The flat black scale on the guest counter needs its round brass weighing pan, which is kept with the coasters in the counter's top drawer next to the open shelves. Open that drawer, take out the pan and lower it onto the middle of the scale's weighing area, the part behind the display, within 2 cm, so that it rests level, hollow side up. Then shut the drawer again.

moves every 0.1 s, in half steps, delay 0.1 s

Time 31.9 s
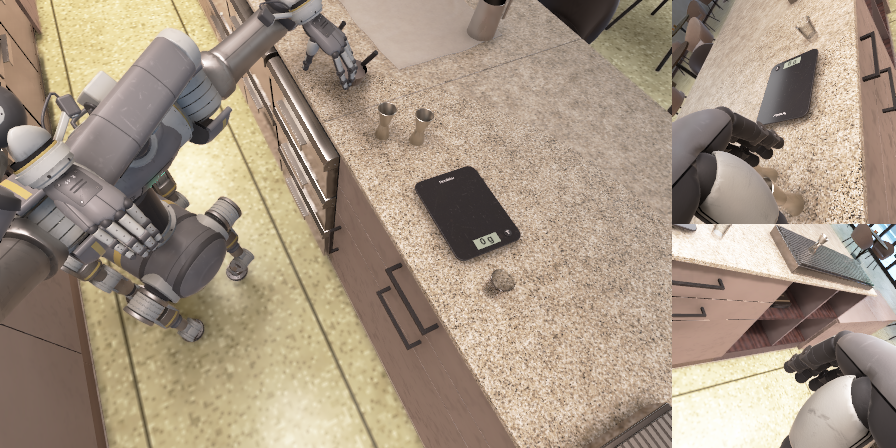C561 R432626317500600500587500451081t513490603i518589604m503590605r489590602l476588586e386618261 L502641415500600500413500550081t513510603i518411604m503411605r489410602l476412586e476650485

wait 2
Li501500500r500509501l500502501
Lm501500500r500536496l502520506
Li502500500m502500500r502554473l505545497
Lr502544457l506552473
Lr502520462l504533460
hold
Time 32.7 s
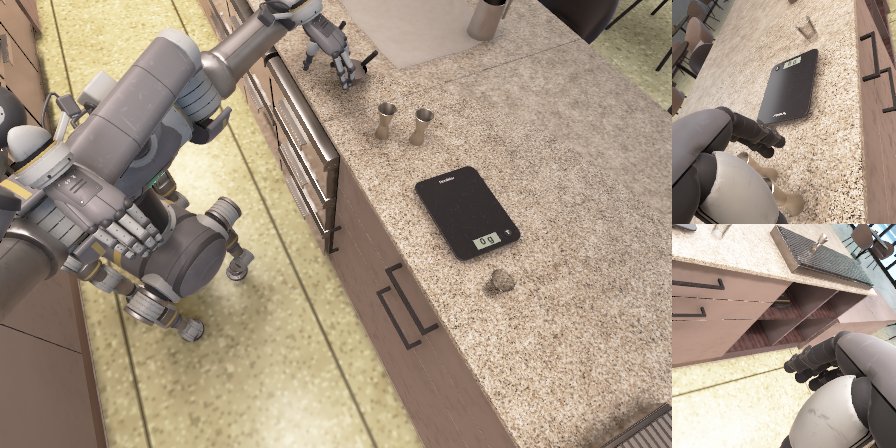C561 R432626317500600500587500451081t513490603i518589604m503590605r489590602l476588586e386618261 L502641415500600500413500550081t513510603i520411604m505411605r491464578l481457583e476650485

Ll500500488
Lr500500498l500499497
Lr500500498l500499498
Ri501500500r500491501l500498501
Rm501500500r500464495l502480506 Lr500500498l500500499
Ri502500500m502500500r502446473l505455497
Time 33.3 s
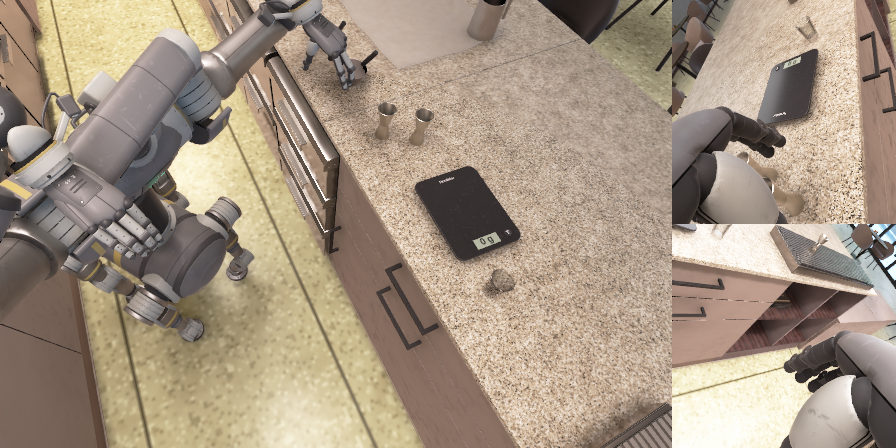C561 R432626317500600500587500451081t513490603i518589604m504590605r489576603l477582588e386618261 L502641415500600500413500550081t513511603i520411604m505411605r491467557l482467551e476650485

Rr502457456l506449473
Rl503468461
Rl502489471
Rl501499488
Rr500500496l501500495
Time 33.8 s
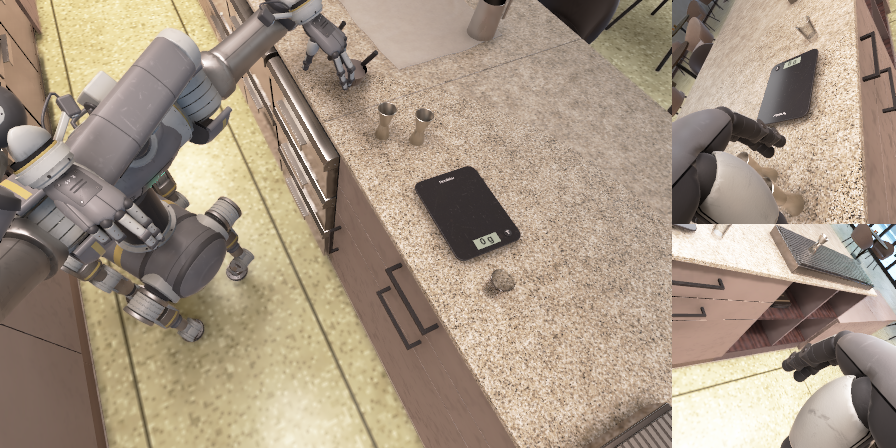C561 R432626317500600500587500451081t513489603i520589604m505590605r491533560l482532555e386618261 L502641415500600500413500550081t513511603i520411604m505411605r491467556l482467550e476650485

R502502500r500501497l500501497 L502502500
Rl500501497e494498500 L502504498e492494505
R502502498r500500499e486492499 Le483486511
Re478488500 Le477480514
Re474486500 Le472476518
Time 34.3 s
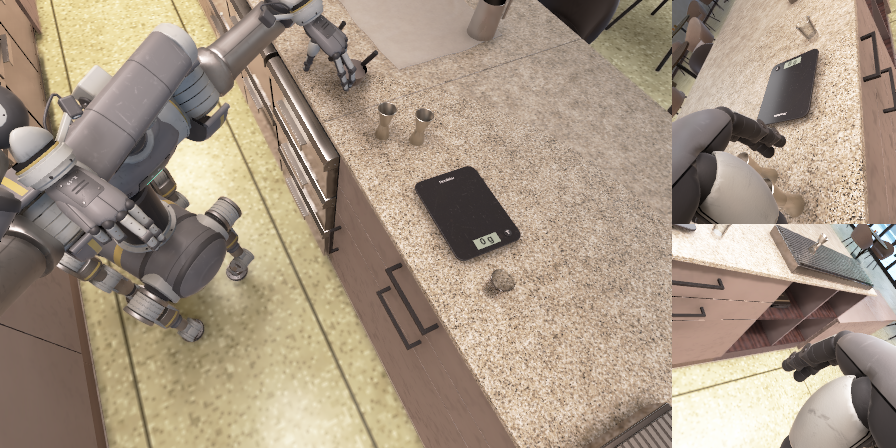C561 R432626317500600500587500451081t513489603i520589604m505590605r491534556l482533550e383616262 L502641415500600500413500550081t513511603i520411604m505411605r491467556l482467550e473648487

R502506500e472484502 Le470472518
Re470482504 Le468468519
R500502500e469482506 Le470468518
R498500500e469482506 L500500502e473468516
R500500498e473484506 Le477472514
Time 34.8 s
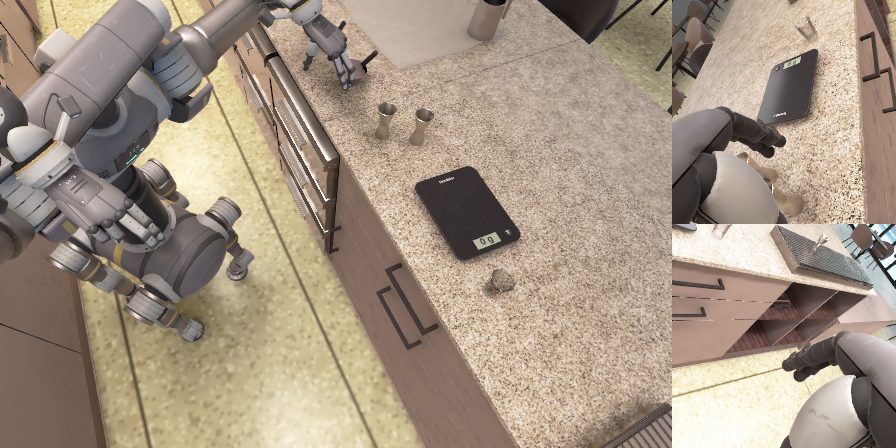C561 R432627317500600500587500451081t513489603i520589604m505590605r491534556l482533550e375611263 L503641415500600500413500550081t513511603i520411604m505411605r491467556l482467550e465639492

Re480486504 L500500500e481476511
R500498500e486490505 L498498500e487482507
Re492494503 Le494490504
R500500500
hold
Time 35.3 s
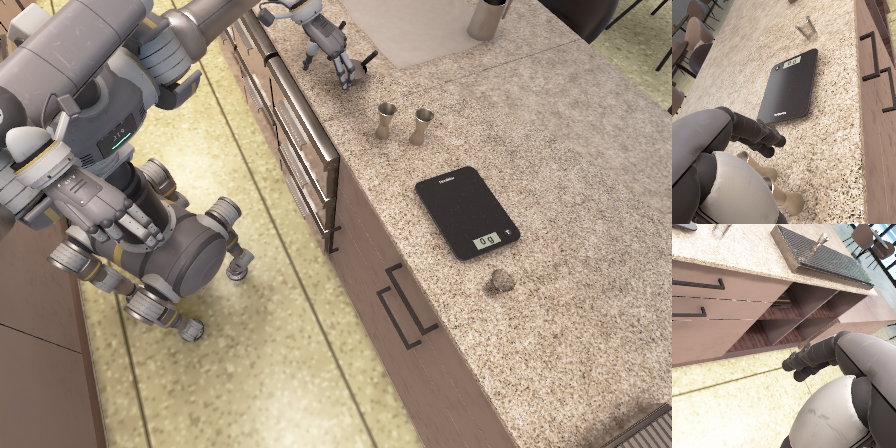C561 R432627317500600500587500451081t513489603i520589604m505590605r491534556l482533550e372609264 L502641415500600500413500550081t513511603i520411604m505411605r491467556l482467550e462635494

hold
hold
hold
R516510501500496496500t500503501i500494501m500497500 L500500500
R538526503498490494500t500507501i500490501m500493500
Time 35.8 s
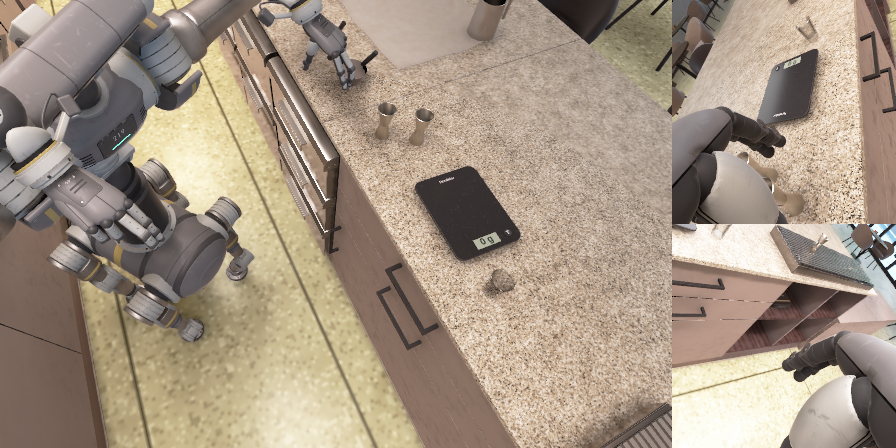C561 R432627317500600500587500451081t513489603i520589604m505590605r491534556l482533550e372609264 L502640415500600500413500550081t513511603i520411604m505411605r491467556l482467550e462635494

R560542505499486490500t500510501i500489501m500490500
R576552506499482486500t500511500i500489500m500489500
R582558507499480484500t500510500i500490500m500489500
R584560507499478484500t500510500i500489500m500489500
R586560505499478484500t500511500i500490500m500489500e532542497
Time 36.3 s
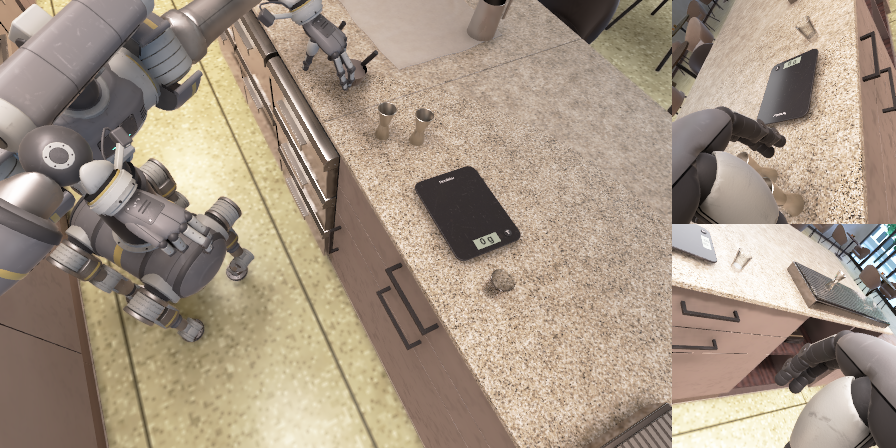C561 R451640318512599500593489465056t513504604i520571606m505574605r491534556l482533550e380617262 L502641415500600500413500550081t513511603i520411604m505411605r491467556l482467550e462635494

R588560505499478484500t500512500i500496500m500489500e532542499
R588560505499478484500t500504500i500495500m500495500e534548499
R588562507499478482500t500503500i500497500m500496500e534550501
R588562505499480482500i500498500
R588560505499480484500t501512498i500494499m500493498r500500498l500500499
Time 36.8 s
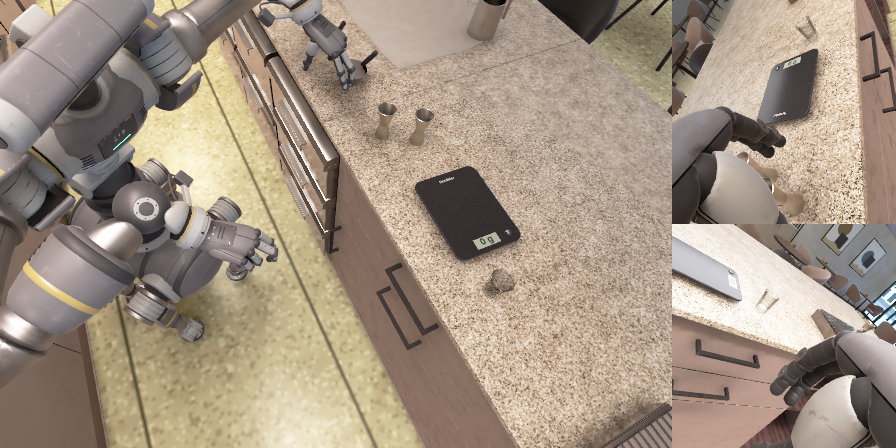C561 R476657320526597503596475485036t513514605i520562606m505563605r491534556l482533550e389630261 L503641415500600500413500550081t513511603i520411604m505411605r491467556l482467550e462635494

R588560505499478484500t500502500i500500499m500499500r500500499l500500501
R588562505497478482500i500501500l500500501
R588562503497478482500r500500501l500500501
R588560503499478484500
R588560505499480484500
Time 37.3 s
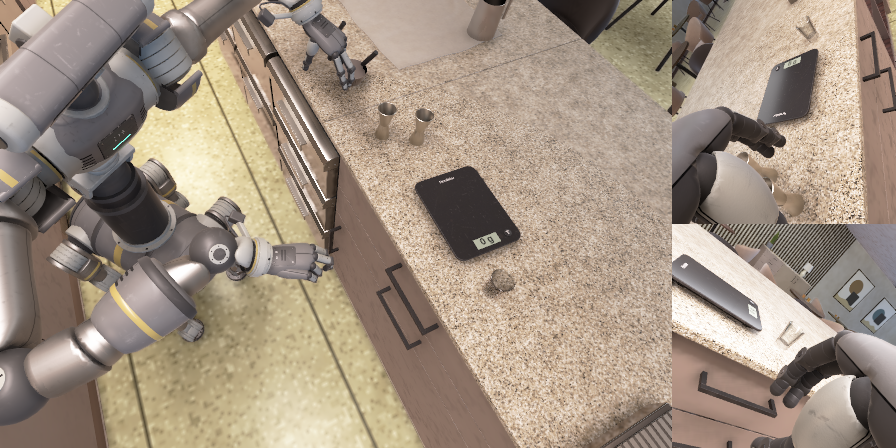C561 R501674321539592508592461506032t513517605i520562605m505561605r491534555l482533550e400644265 L502641415500600500413500550081t513511603i520411604m505411605r491467556l482467550e462635494

R588562505499480484500
R588562505499478484500
R588560503499480484500
R582560505501482484500
R574560506501484488500
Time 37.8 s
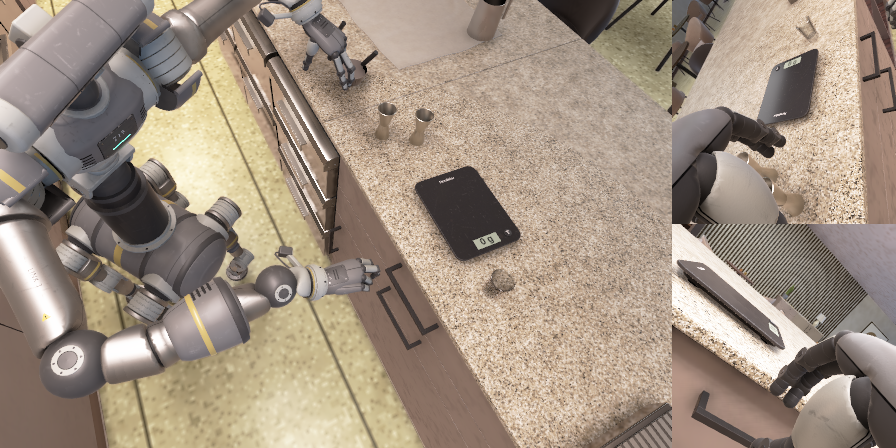C561 R525690323549585517582448523032t513517605i520562605m505561605r491534556l482533550e414654273 L502641415500600500413500550081t513511603i520411604m505411605r491467556l482467550e462635494

R561556509499490492500
R551550510498494494500
R541554511
R535548511
R527544510
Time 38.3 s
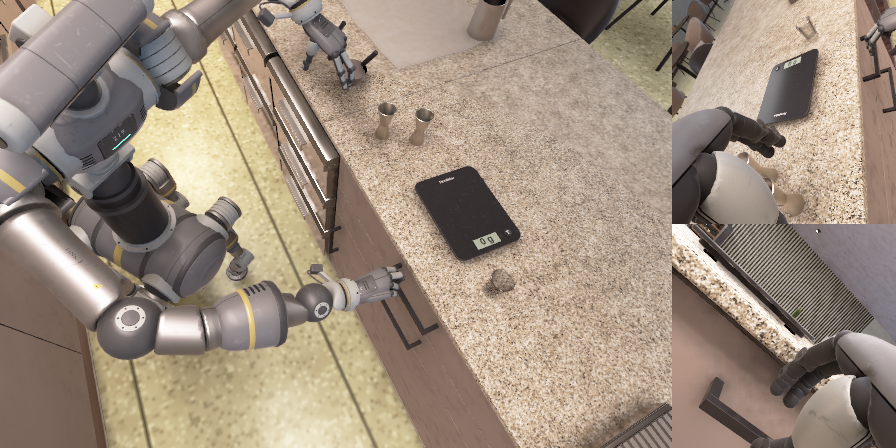C561 R540706325553583520577444530032t513517605i520562605m505561605r491534556l482533550e428657287 L502641415500600500413500550081t513511603i520411604m505411605r491467556l482467550e462635494

R523536508
R519530508
R515524507
R510514505
hold
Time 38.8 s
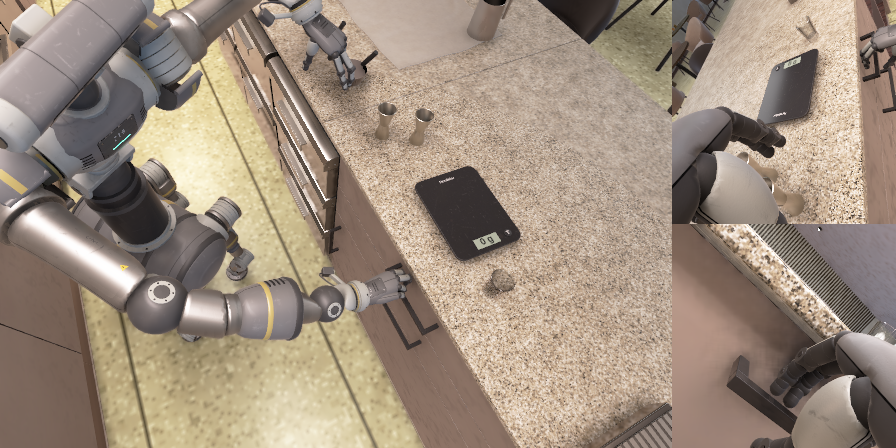C561 R546715328553583520577444530032t513517605i520562605m505561605r491534556l482533550e435660298 L503641415500600500413500550081t513511603i520411604m505411605r491467556l482467550e462635494

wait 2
Rt500503500i500498500m500498500
R498500498t500506500i500495500m500495500
Ri500495500m500495500
Rt500505500i500495500m500495500
Rt500505500i500495500m500495500
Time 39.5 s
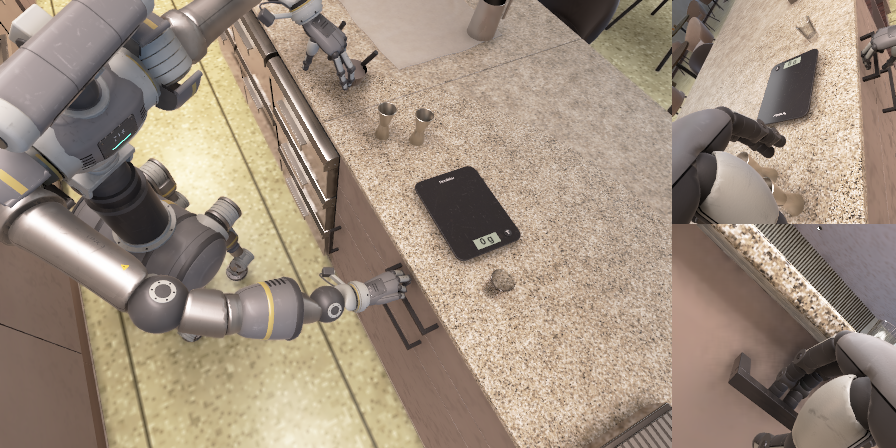C561 R546715327553583520577444530024t513521605i520558605m505557605r491534556l482533550e435661298 L502641415500600500413500550081t513511603i520411604m505411605r491467556l482467550e462635494

R498500500i500495500m500495500
Rt500504500i500495500m500495500
Rt500504500i500494500m500495500
R498500500t500505500i500494500m500495500
Rt500505500i500494500m500499500
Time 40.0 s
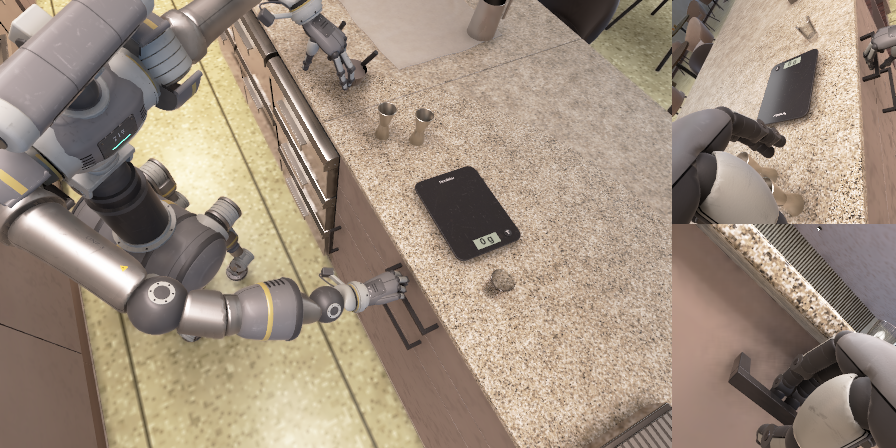C561 R545715327553583520577444530011t513527605i520550606m505550606r491534556l482533550e435661298 L502641415500600500413500550081t513511603i520411604m505411605r491467556l482467550e462635494

R498502498t500505500i500499499
R496502498t500505500m500500499
R487502493t500505500
R477500488t500506498i499493499m500494498l500500499
R465500483t502517492i497485496m499487495r500500498l501500498
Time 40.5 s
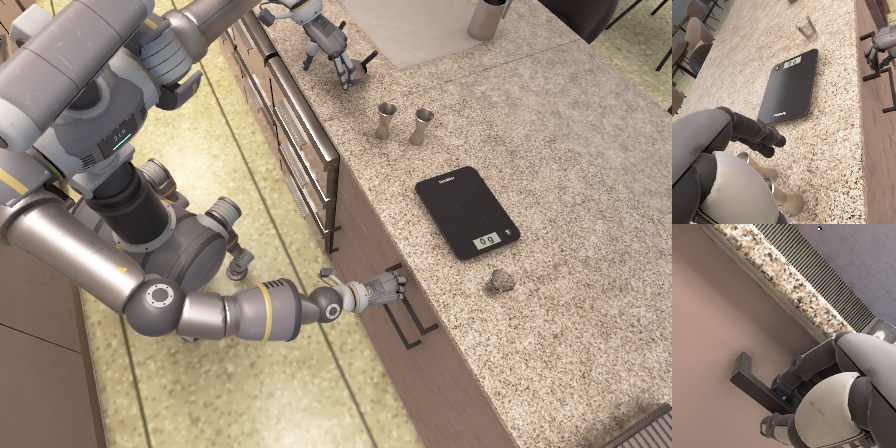C561 R544715327553583520577444530007t513535605i521554606m505554607r491534556l482533550e432662295 L503641415500600500413500550081t513511603i520411604m505411605r491467556l482467550e462635494

R454500476t503525485i495476492m499479490
R440500469t503524485i494471489m498475487r500500497l501500498
R433498464l501500498
R433498464t505528482i498483493m495485492r500500498
R431498466t504528483i497488495m496488494r500500498l500500498
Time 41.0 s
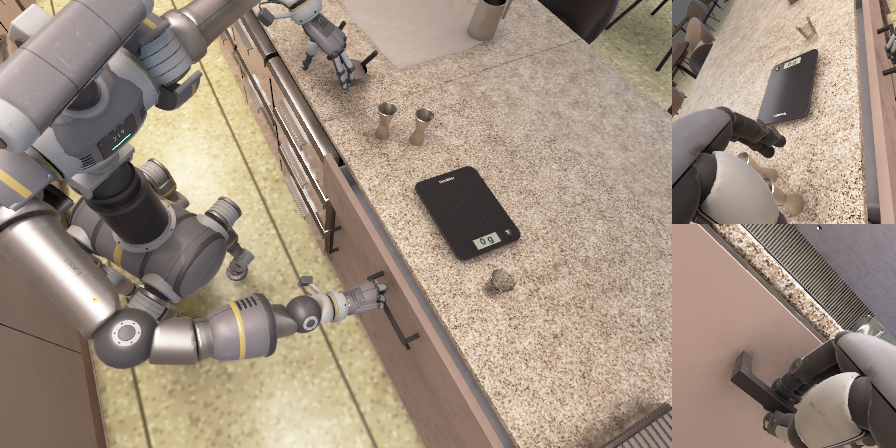C561 R532715321553583520577444529000t513536604i521547605m509548605r492534553l483533548e421666284 L502640415500600500413500550081t513511603i520411604m505411605r491467556l482467550e462635494

R423498462t504529482r500500498l500500498
R415498455
R411498455t504527484r500500498l500500498
R407496454
R408498452t504528483r500501498l500501498
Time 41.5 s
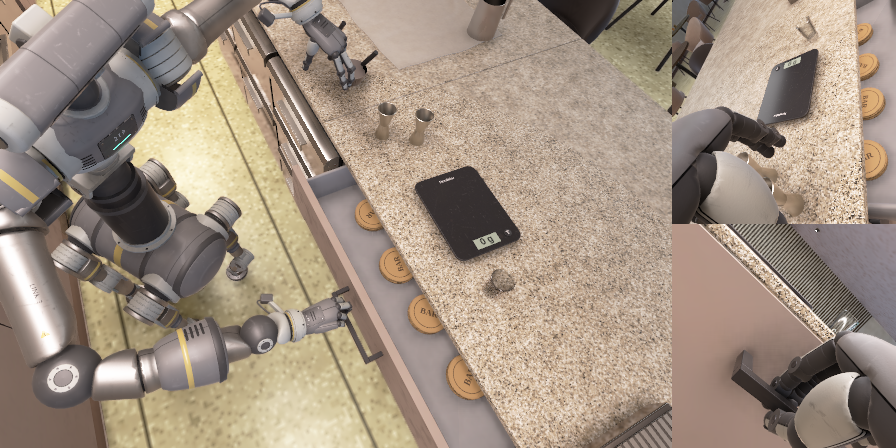C561 R511715311553583520577444530000t513537603i521548606m506549606r492533550l482533545e400670270 L503640415500600500413500550081t513511603i520411604m505411605r491467556l482467550e462635494

R408498452
R407498454
R408498452
R409498455t504528482m498487494r500501499l500501499
R413498457
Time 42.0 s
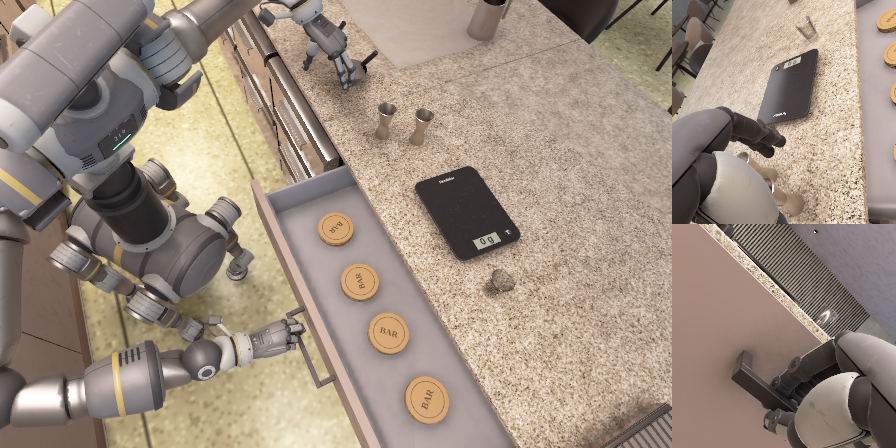C561 R483715298553583520577444530000t513537603i521548606m506549606r492534548l482534543e370663260 L503641415500600500413500550081t513511603i520411604m505411605r491467556l482467550e462635494

R421498459
R429496462
R436496467m499488494r499501499
R442496469
R450496474
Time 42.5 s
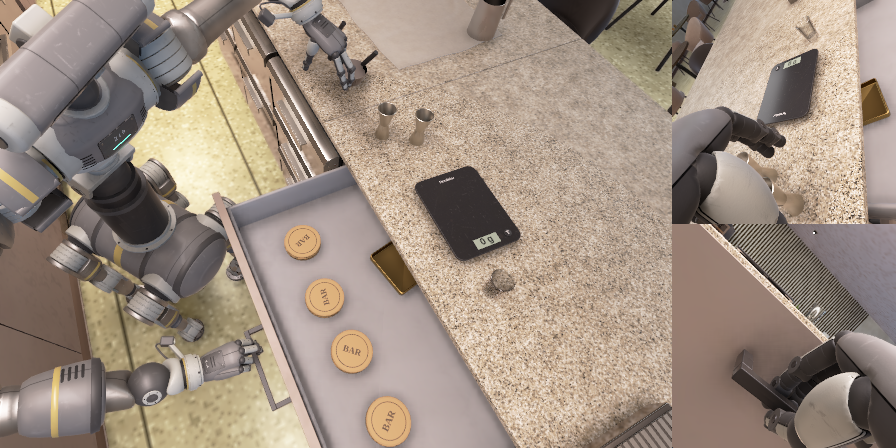C561 R464715289553583520577444530000t513537603i521548606m506549606r492535547l482535542e357656259 L503641415500600500413500550081t513511603i520411604m505411605r491467556l482467550e462635494

R458496478
R467496483
R477496486
R489496493
hold
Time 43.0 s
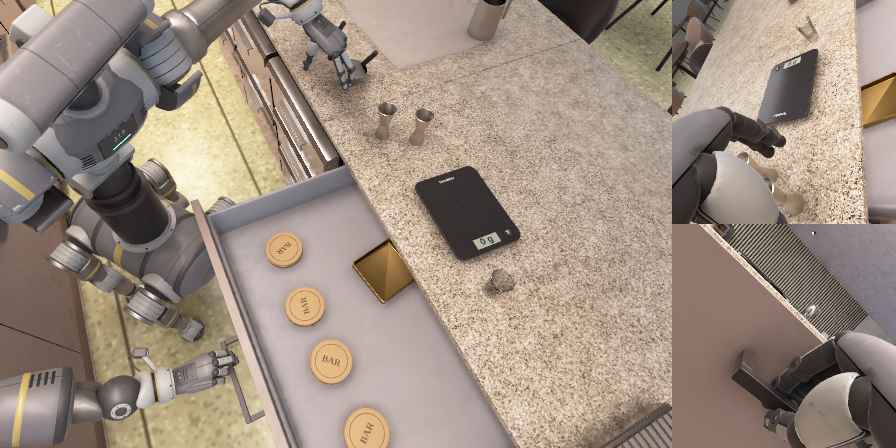C561 R454715284553583520577444529000t514537603i521548606m506549606r491536547l482535542e348652260 L502641415500600500413500550081t513511603i520411604m505411605r491467556l482467550e462635494

R500496498
hold
L500502498t500498501i500504501m500502500
Rt504529482m498489495 L503508484498496498500t500495501i500508501m500505500
L507518464498490496500t500492501i500510501m500508500
L511528441499482492500t500490501i500510500m500510500
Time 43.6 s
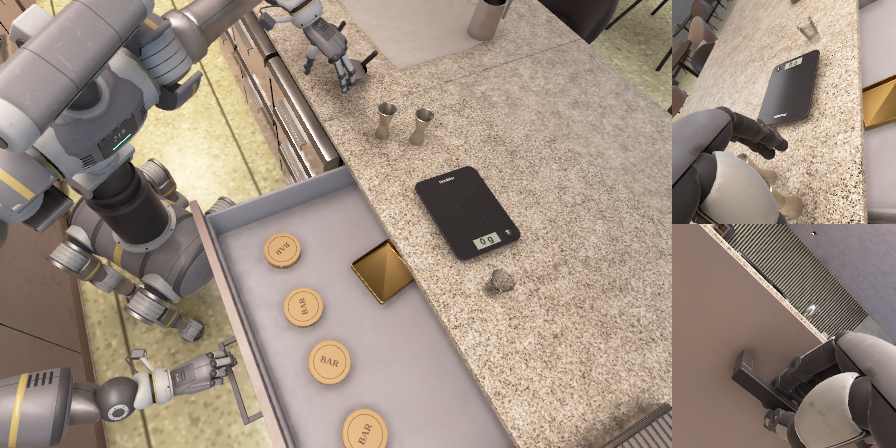C561 R453715284553583520577444530000t514537603i521548606m505549606r491536547l482535542e348651260 L503642413501600499412501548079t513507604i520417605m505414605r491467556l482467550e463635493

L514536423497476490500t500490500i500510500m500511500
L515540415495474490500t500489500i500511500m500511500
Rt504530481i496487496 L515542411495474490500t500489500i500511500m500511500
L515544409495474488500t500489500i500504500m500511500
L517544409495474488500t500496500i500504500m500505500e564484407
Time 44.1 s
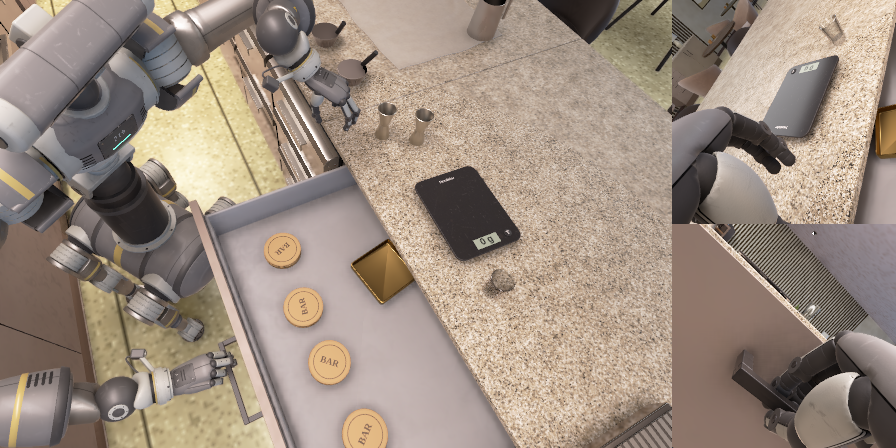C561 R453715284553583520577444530000t513537603i520549606m505549606r491536547l482535542e348651260 L508654388512599497404512524044t513489605i520434606m505432605r491467556l482467550e482629473

L517544411495474490500t500497500m500504500e558486398
L517542411495474490500e553496390
Rt504529481i498485494m500490495 L517544409495474488500t500488498i500506499m500507498r500500498l501500498e546504383
L515544409493472487500t500498500i500501500m500501500r500500499l501500500e536510381
L515544411495472490500i500499500e528516380
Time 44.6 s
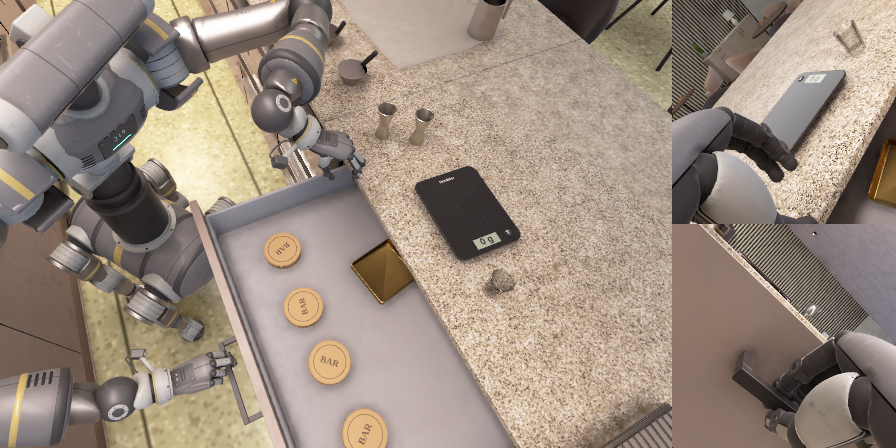C561 R453715284553583520577444530000t513537603i521549606m505549606r491536547l482535542e347651260 L512664365522598497402522501031t513482604i520439605m505439604r492467555l482467550e493628449

Ri497487495 L517548413497474490500m500497501l500500501e518522383
L519554419497474490500e507524388
L516560429497472492500e497508391
L517568439498470494500e490498397
L518572449500472496500e486516407
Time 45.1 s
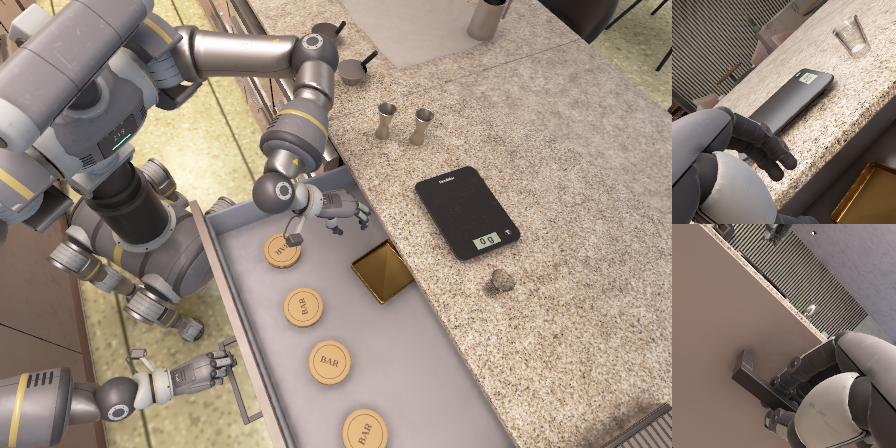C561 R453715284553583520577444529000t513538602i522549606m505549606r491536547l482535542e348651260 L518682342531595502409530472036t513485605i520436605m505436605r492467555l482467550e496632411

Rt504530480m499491496 L517578461502472500500e484542422
L516582471502474502500e483554432
L516582479502474502500e483556442
L515582485504476502500e480558448
L515580489504476502500e476558450
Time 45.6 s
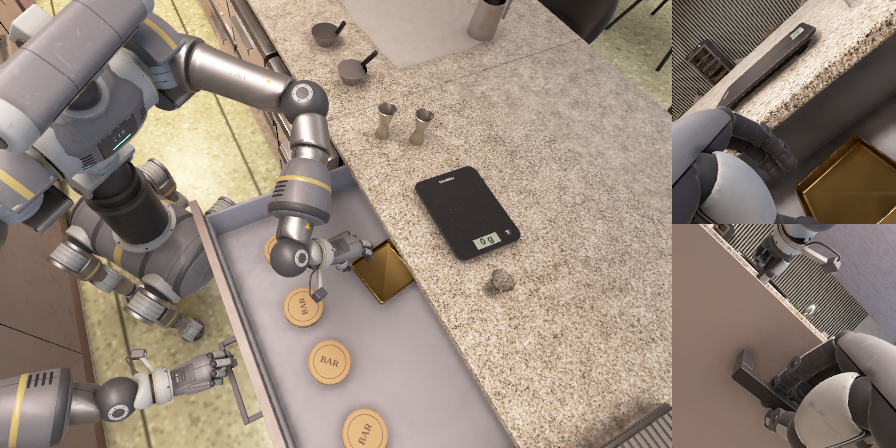C561 R453715284553583520577444529000t513538602i522549606m505549606r491536547l482535542e348651260 L522702335528595511418530452036t513485605i520436605m505436605r492467555l482467550e492643396

L515576489504478504500e472554452
L511562491502482504500e471544460
L508544495502486502500
L504522498
hold
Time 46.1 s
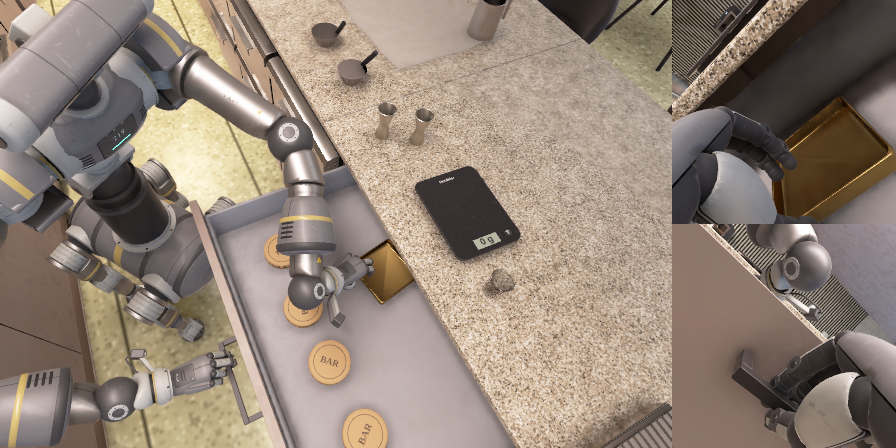C561 R453715284553583520577444529000t514538602i522549606m505549606r491536547l482535542e348651260 L525719332523596519426530439036t513485605i520436605m505436605r492467555l482467550e484657383

hold
hold
L510512501t500495500i500504500m500504500
L520526502500498500500t500494500i500505500m500505500
L522536502t500494500i500505500m500505500
L518538501t500495500i500505500m500505500
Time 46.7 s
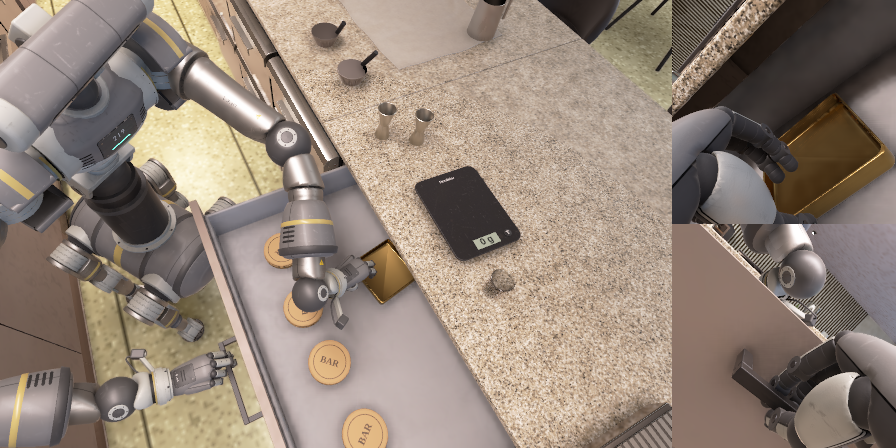C561 R453715284553583520577444529000t513538602i522549606m505549606r491536547l482535542e348651260 L528723333523596519427530439028t513481605i520440605m505440605r492467555l482467550e482660381

L510534501t500495500i500505500m500505500
L504526502t500495500i500505500m500505500
L500516500t500496500i500505500m500505500
Lt500495500i500505500m500505500
Ri495486495 L500502500t500495500i500505500m500505500
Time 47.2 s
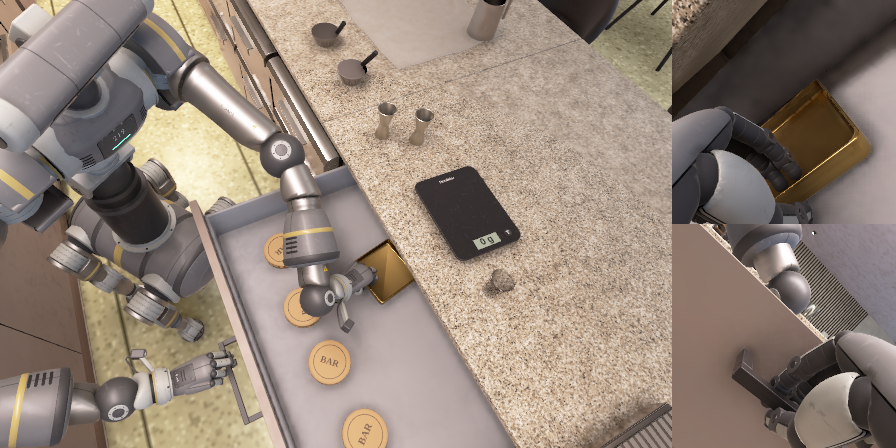C561 R453715284553583520577444529000t513538602i522549606m505549606r491536547l482535542e348651260 L530730333523596519427530439015t513474605i520447605m505447605r492467555l482467550e480664380

Lt500495500i500506500m500505500
Lt500495500i500506500m500505500
Lt500495500i500506500m500505500
Lt500495500i500505500m500506500
Lt501489495i499506497m500505497l500500499
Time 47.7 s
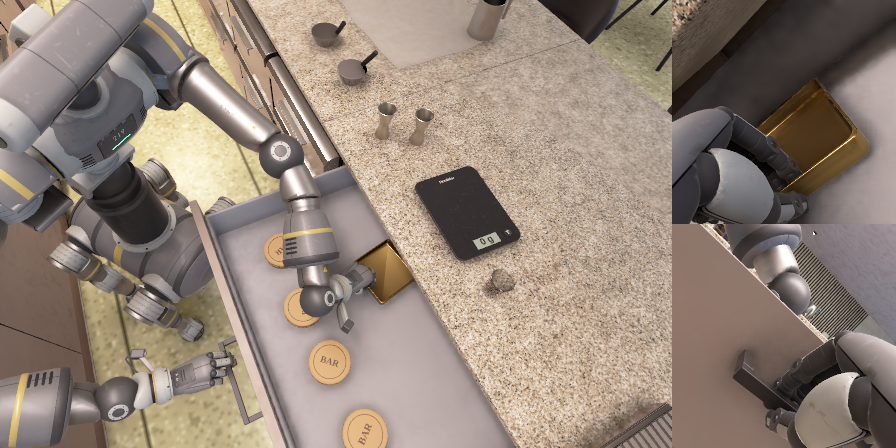C561 R453715284553583520577444530000t513538602i520549606m505549606r491536547l482535542e348651260 L530730333523596519427530439001t513468605i520455606m505454606r492467555l482467550e480664380

Lt503477488i497511494m499510493r500500498l500500498
Lt504468481i496515491m498514490l501500498
Lt504470483r500500497l501500498
L500494500t504472484i496516492m498515491l501500498
L496482498r500500498
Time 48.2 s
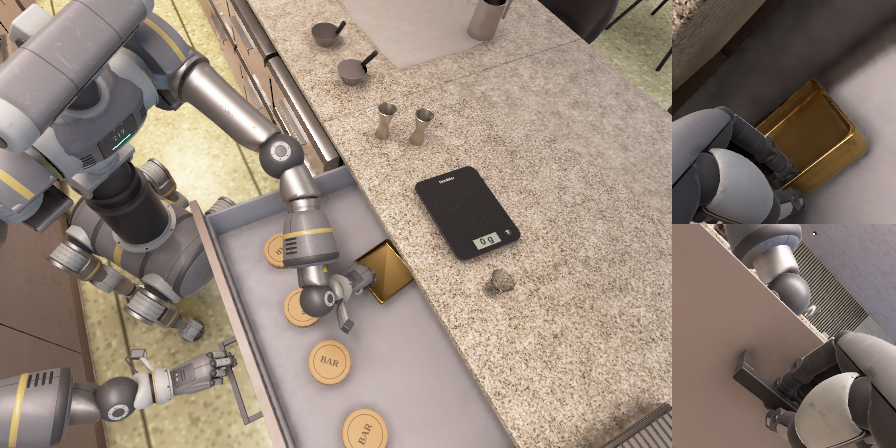C561 R453715284553583520577444530000t513538602i520549606m505549606r491536547l482535542e348651260 L530730333523596519427530439000t512465604i518455605m507455605r492467553l482467548e480664380

L490470495r500500498l500500498
L477462490
L463458483i495515493r500500498l500500498e506472496
L446462474e499476486
L432470466t505473485m498517490r500499498l500499498e490486479
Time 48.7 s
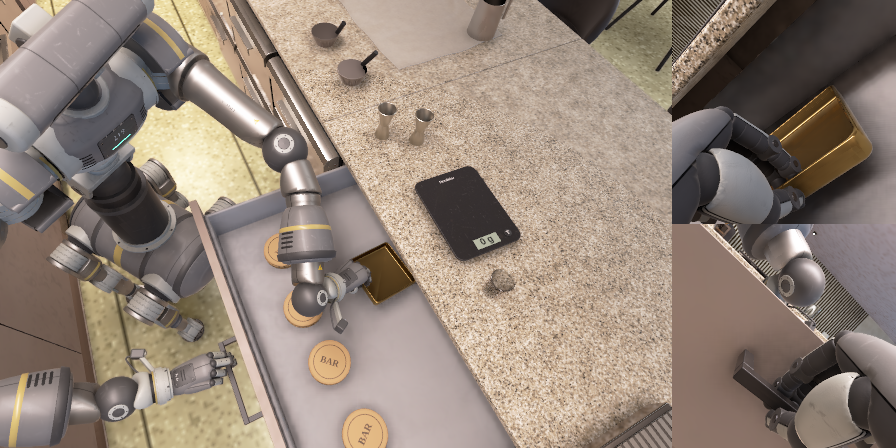C561 R453715284553583520577444530000t513538602i520549606m505549606r491536547l482535542e348651260 L525722330523596519427529439000t513464603i521456605m506454606r492467550l482467545e482659380

L429478466i498518491e486498477
L434478469e484510479
L450484476e485516485
L465488483t504473485m500514491r500499499l500499499
L483494493
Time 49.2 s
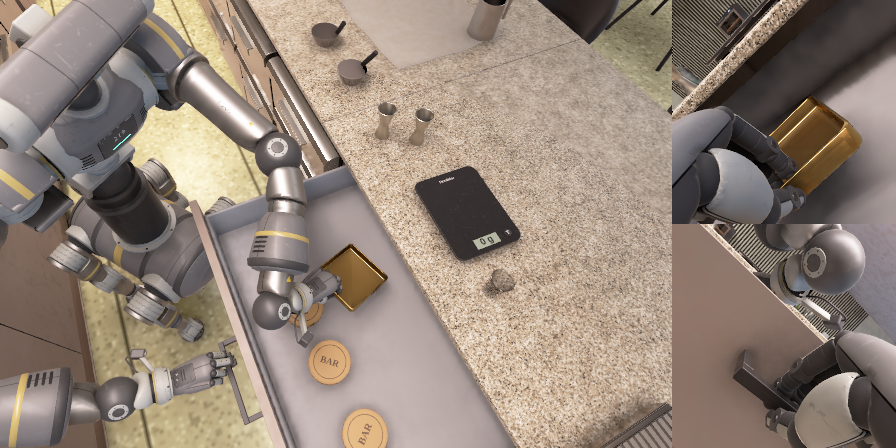C561 R453715284553583520577444530000t513538602i520549606m505549606r491536547l482535542e348651260 L508716322523596519427529439000t513464603i520454606m504455605r492466548l482466544e479659376

hold
L500500500
Lt503473485m499515490r499499499
L498496500
Rt503529480m500491496 L498486504500506498500e509484507
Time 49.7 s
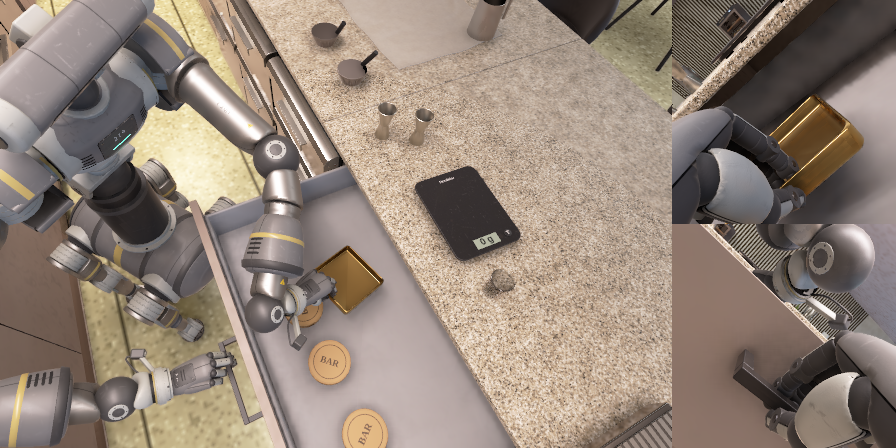C561 R453715284553583520577444530000t513538602i520549606m505549606r491536547l482535542e347651260 L505715321522596519427529439000t513464603i520455606m505455605r491465547l482465543e478660375

L495472510502514496500e521468518
L493454515502522494500e530454529
L490442519502528494500e535442537
L488434521503532492500e533432539
L488434521503534492500e529434542
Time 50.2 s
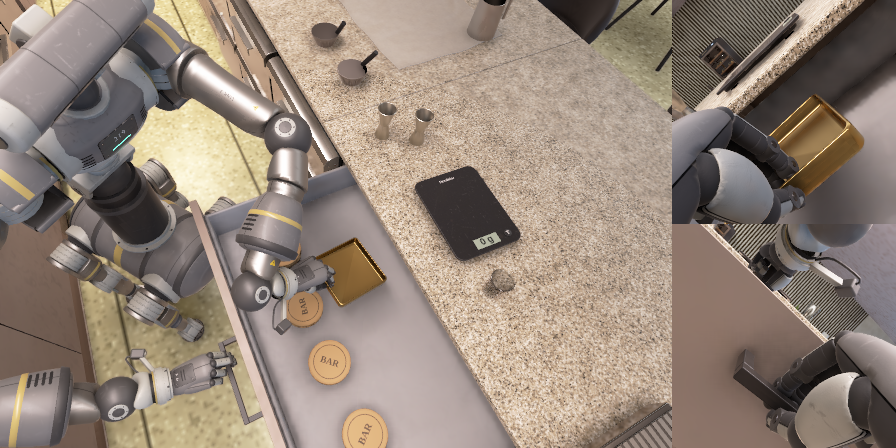C561 R453715284553583520577444530000t513538602i520550606m505549606r491536547l482535542e347651260 L504704325530594515418534454000t513464603i520455606m505455605r491465547l482465543e484650381

L488432523505534492500e525440544
L490432523505534492500e520442546
L490434523503534492500e518442550
L496434526503534492500e516442555
L511434533504534494500e516444570
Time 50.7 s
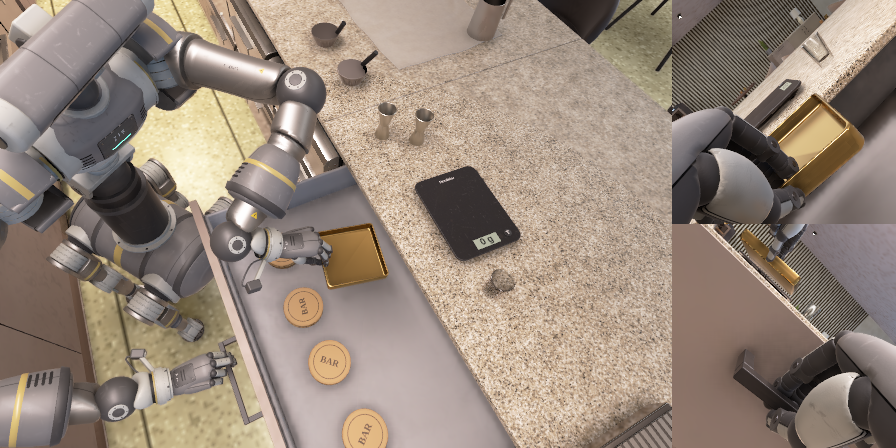C561 R453715284553583520577444530000t513538602i520550606m505549606r491536547l482535542e348651260 L501686331541591505410541484000t513464603i520455606m505455605r491465547l482465543e491633393

L529438540502532494500t503474486r500499500e517448586
L556458549500524494500e514464593
L580478551502512496500e512482593
L590492551502504498500e507496583
L592500550500502500500e504502575
